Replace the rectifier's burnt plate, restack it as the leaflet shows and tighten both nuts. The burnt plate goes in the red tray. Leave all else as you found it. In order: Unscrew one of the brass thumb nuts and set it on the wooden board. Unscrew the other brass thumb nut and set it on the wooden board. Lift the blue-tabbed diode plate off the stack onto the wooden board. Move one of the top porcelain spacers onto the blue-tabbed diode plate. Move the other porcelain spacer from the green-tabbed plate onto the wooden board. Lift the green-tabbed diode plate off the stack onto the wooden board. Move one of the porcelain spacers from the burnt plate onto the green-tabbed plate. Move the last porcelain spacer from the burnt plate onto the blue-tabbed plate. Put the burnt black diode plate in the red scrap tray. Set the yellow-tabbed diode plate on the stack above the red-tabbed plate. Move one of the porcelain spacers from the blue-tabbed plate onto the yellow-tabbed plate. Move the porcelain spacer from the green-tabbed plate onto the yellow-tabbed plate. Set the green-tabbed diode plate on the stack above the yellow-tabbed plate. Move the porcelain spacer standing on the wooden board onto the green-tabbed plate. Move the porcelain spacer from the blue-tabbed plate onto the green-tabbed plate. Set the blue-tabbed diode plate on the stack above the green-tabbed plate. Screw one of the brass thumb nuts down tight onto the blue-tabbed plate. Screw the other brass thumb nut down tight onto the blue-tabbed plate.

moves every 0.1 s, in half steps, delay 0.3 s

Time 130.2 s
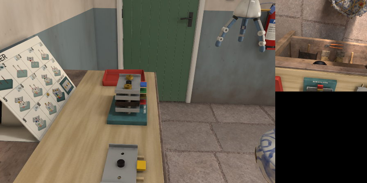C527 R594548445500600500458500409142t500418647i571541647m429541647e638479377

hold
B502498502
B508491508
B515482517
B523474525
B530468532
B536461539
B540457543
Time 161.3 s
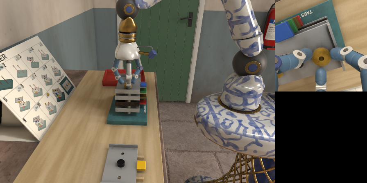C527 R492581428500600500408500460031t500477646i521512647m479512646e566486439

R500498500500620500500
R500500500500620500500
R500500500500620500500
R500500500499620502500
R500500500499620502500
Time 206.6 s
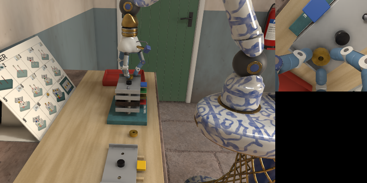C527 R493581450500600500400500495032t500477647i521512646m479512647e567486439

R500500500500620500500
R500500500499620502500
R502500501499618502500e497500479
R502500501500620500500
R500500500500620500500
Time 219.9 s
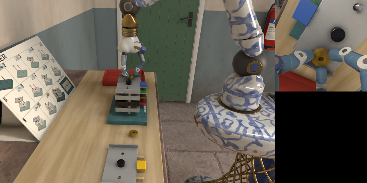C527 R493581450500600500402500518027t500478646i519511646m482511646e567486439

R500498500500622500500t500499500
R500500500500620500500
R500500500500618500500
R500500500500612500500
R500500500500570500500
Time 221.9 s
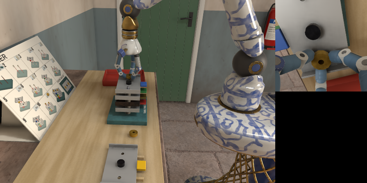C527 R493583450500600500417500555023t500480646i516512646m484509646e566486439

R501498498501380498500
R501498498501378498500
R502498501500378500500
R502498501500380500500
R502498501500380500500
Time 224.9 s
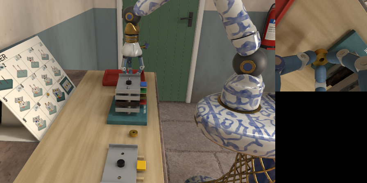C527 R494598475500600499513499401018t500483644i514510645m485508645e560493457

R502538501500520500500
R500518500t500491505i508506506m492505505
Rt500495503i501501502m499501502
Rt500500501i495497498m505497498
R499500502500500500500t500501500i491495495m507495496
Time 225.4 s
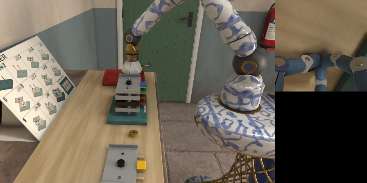C527 R494614477500600500479500402000t500492641i506503641m494503641e552498458

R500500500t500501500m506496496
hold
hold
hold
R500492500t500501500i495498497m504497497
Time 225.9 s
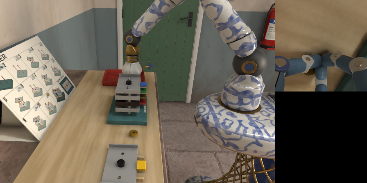C527 R495615477500600500478500402000t500492641i507503642m494504642e552498458

R500484500t500494502i502502500m497502500
R500474500t500483504i514508503m486508503
R497468501t500479504i519512504m480512504
R488470511t500484503i517510504m483510504
R479480520
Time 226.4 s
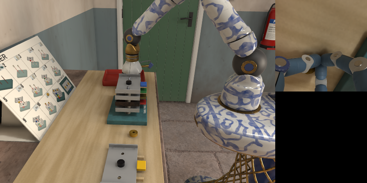C527 R495613477500600500479500402003t500489643i508504642m492504642e554497458

R484490516t500497501
R493496507
hold
hold
R501488498500502500500t500503500i498499500m502499500
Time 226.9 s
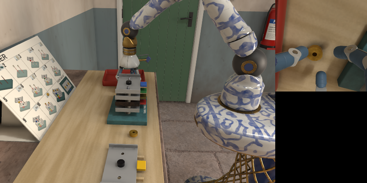C527 R491607480500600500479500402045t500469647i526515647m474515646e554497458

R499470497500504500500t500504499i495497499m505497499
R500444493500508500500t500502500i498499500m502499500
R501422484500512500500
R503410468500516500500
R502412451500516500500
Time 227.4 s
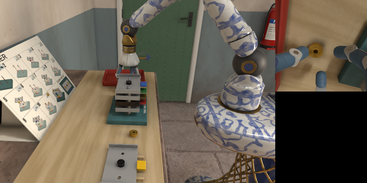C527 R491603480500600500477500403039t500472646i524514646m476514646e557495457

R501424431498516499500
R502440415498518499500
R503462403498518499500
R504482399500516500500
R503500403500514500500
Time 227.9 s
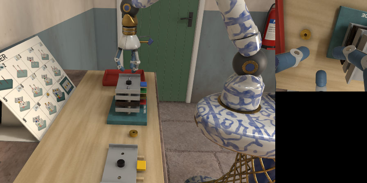C527 R492580467500600500463500407040t500472647i524514647m476514646e566487447

R504510413498514499500
R502516441498510499500
R499516466498506499500
R500510486
hold
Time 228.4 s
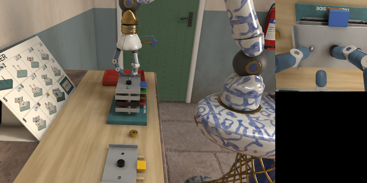C527 R493578444500600500451500413040t500472647i524514647m476514646e569485441

hold
hold
R502510501t500505500i496497500m504498500
R502518501
R499522502t500505500i495497500m504498500
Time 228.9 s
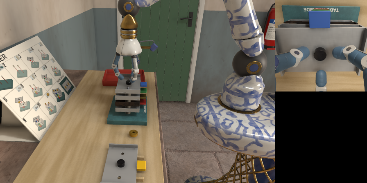C527 R493580439500600500448500414040t500472647i524514647m476514646e568486439

R499520502t500505500i495498500m504498500
R502512501t500505500i495498500m504498500
Rt500505500i495497500m504497500
Rt500505500i496497500m504497500
Rt500505500i496497500m504497500
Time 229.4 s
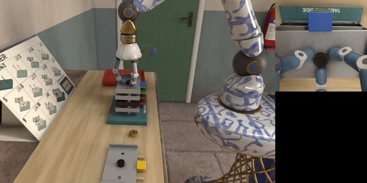C527 R493585439500600500448500414026t500480647i517510647m481511646e566486440

Rt500501500i495497500m499500500
R500504500t500505498i494496497m506496497
Rt500513493i484491490m516491490
Rt500520488i477486483m526486483
Rt500521488i475486482m526485482
hold
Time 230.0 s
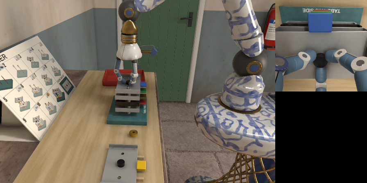C527 R493585439500600500448500414017t500484647i513507647m484509646e566486440

Rt500519489i476487483
R498498499m525484483
R497482501
R496466499t500517491i479488486m523486486
R480458501t500518490i478488484m524485484
R456464501t500519489i476487483m525484483
R430482500t500517491i479489486m523485485
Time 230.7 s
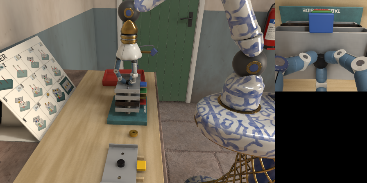C527 R493583439501600500448500414015t500485646i512507646m485509646e567486440

R412498501t500518490i478488485m525485484
R407516502t500519489i477487483m526484482
R407532502
R415548500
R424562502
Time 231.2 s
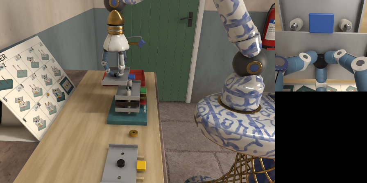C527 R476578439501600500448500414015t500485646i512507646m484509646e552495441

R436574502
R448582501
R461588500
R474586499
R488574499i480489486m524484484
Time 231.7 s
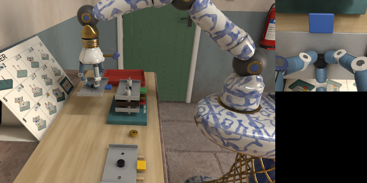C527 R456594440501600500448500414015t500485646i512507645m484509646e533514441

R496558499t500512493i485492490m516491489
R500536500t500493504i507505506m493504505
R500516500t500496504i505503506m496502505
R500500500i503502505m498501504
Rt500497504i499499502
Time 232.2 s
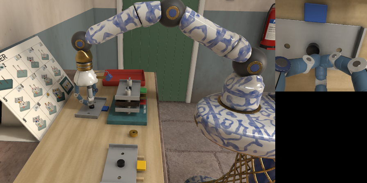C527 R451613440501600500448500414000t500492642i504502641m494504642e528523441

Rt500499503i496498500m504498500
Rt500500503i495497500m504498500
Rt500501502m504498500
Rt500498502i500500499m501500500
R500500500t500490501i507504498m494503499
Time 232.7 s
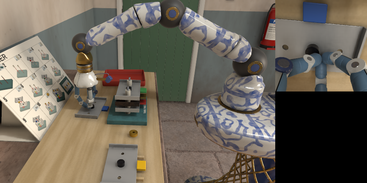C527 R451612440500600500448500414001t500493645i507504647m492505647e528523441

R500490500t500481501i512506499m489506499
R511464498500496500500t500474500i515508499m485508499
R527436492500492500500t500485500
R549420485500490500500t500496500i507504500m493504500
R566418482500486500500t500503500
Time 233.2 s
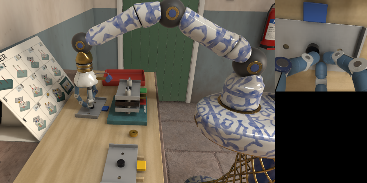C527 R451611440500600500449500414019t500480647i514508647m486508646e529520441

R578420478500486500500t500503500
R585424475501486498500
R589432476499486497500
R593440474499486497500
R590454474499486497500
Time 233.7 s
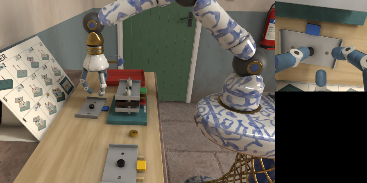C527 R467590435499600500458500409038t500472646i523513646m477513646e547499440

R582476476499488497500
R557500483499492497500
R530518491499494497500
R511520495
hold
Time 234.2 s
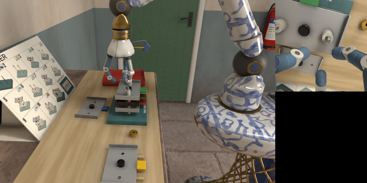C527 R490579429499600500469500405038t500473646i523513646m477513646e566486438

hold
hold
R502516501t500501500i499500500m501500500
R503532502t500505500i496498500m504498500
R502536501
